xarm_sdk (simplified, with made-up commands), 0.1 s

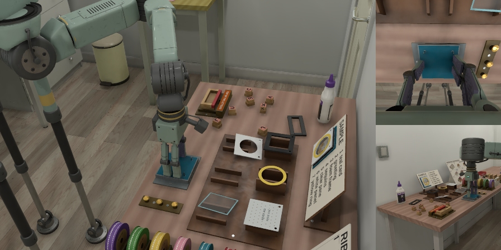R 609 -25 724, 0 0 -100, 0 -100 0, 64. Base. Camera 906 -689 1391, -29 74 -61, 95 31 -7
arm.set_servo_cartesian([609.0, -24.9, 723.8, 179.9, 0.2, 0.1])
arm.set_gripper_position(452)
base.move(0.0, 0.0, 0.0)

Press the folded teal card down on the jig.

arm.set_servo_cartesian([609.0, -24.9, 720.8, 179.9, 0.1, 0.1])
